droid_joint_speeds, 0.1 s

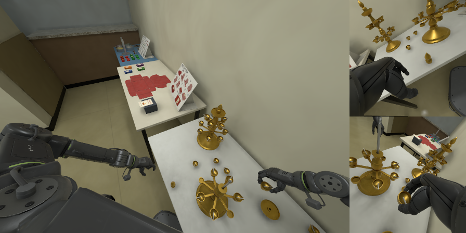R joints 67 81 -98 111 104 -38 -33, 383 -301 949, -21 5 -98, 63 77 -10, 30, tips 13 16 105, 20 58 106, 5 58 105, -9 36 47, -18 35 43. L joints 55 72 -116 112 26 -6 43, 305 235 828, -15 -16 -98, -74 68 0, 25, tips 13 -13 105, 13 -66 105, 5 -37 62, -9 -34 55, -18 -33 49. Torso joints 841. Base. Camera 129 25 1512, 66 22 -72, 32 -95 0

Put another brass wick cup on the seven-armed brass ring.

[-0.13, 0.03, -0.08, 0.60, -1.73, 0.30, 2.28, 0.81, 0.000, 0.000, 0.000, 0.000, 0.000, 0.000, 0.000, 0.000, 0.000, 0.000, 0.000, 0.000, 0.000, 0.000, 0.000, 0.00, 0.00, 0.00, 0.00, 0.00, 0.00, 0.00, 0.68, 0.000, 0.000, 0.000, 0.000, 0.000, 0.000, 0.000, 0.000, 0.000, 0.000, 0.000, 0.000, 0.000, 0.000, 0.000, 0.000, 0.000, 0.000, 0.00]
